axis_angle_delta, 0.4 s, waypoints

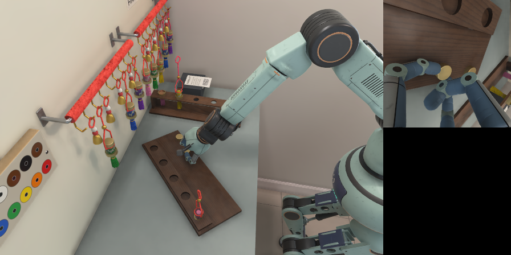R 592 27 807, 48 -25 -84, 34 -83 45, 27, tips 0 -20 136, -18 -11 95, -21 13 149. Base. Camera 418 679 1564, 16 -70 -69, -97 -23 0

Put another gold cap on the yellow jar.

position: 0.1 0.0 1.2; rotation: 0.90 -0.30 0.32 0.1; gripper: 1.2; thumb: 0.0 0.6 -0.4; index: 0.0 0.0 0.0; middle: 0.2 -0.4 -0.1
